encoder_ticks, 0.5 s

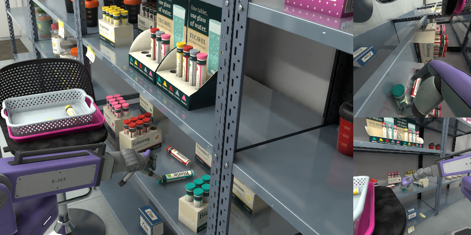R joints -64 72 33 42 -23 -111, 305 610 51, 58 43 -69, -59 80 0, 34, tips 15 12 122, 15 84 123, 6 37 87, -9 32 78, -18 32 71. Torso joints 325. Camera 739 -678 982, -24 86 -45, 96 28 2
1318,2872,33,2531,1786,788,34,15,12,122,15,84,123,6,37,87,-9,32,78,-18,32,71,325

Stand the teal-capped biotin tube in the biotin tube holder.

1329,2841,52,2597,1800,714,25,15,17,122,15,76,123,6,36,87,-9,31,78,-17,33,71,325
